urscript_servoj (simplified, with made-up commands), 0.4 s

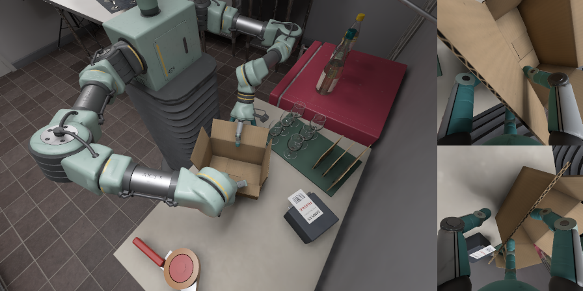R joints 109 47 -120 83 -78 87 67, 520 -275 171, -14 35 -93, -34 86 38, 76, tips 0 -45 146, 40 24 147, -40 24 147. L joints 80 22 -88 118 -135 78 7, 435 -65 125, 18 -47 -86, 31 -81 50, 46, tips 0 33 147, 26 -15 147, -26 -15 147. Torso joints 406. Base. Camera 667 -441 754, -37 41 -83, 80 60 -6
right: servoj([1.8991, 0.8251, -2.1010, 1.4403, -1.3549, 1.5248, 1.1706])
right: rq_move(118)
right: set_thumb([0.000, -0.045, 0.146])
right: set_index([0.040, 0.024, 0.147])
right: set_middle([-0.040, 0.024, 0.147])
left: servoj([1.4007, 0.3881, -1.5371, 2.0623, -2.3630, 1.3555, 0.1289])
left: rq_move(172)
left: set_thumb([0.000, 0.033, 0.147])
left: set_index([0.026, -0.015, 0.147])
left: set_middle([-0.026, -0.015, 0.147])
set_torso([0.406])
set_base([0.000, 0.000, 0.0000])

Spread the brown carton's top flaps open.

right: servoj([1.9365, 0.8204, -2.1018, 1.5176, -1.3853, 1.5022, 1.2824])
right: rq_move(147)
right: set_index([0.039, 0.014, 0.146])
right: set_middle([-0.039, 0.015, 0.147])
left: servoj([1.4129, 0.4322, -1.5265, 2.1049, -2.3324, 1.3638, 0.1141])
left: rq_move(204)
left: set_thumb([0.000, 0.019, 0.142])
left: set_index([0.026, -0.015, 0.146])
set_base([0.000, 0.000, -0.0001])
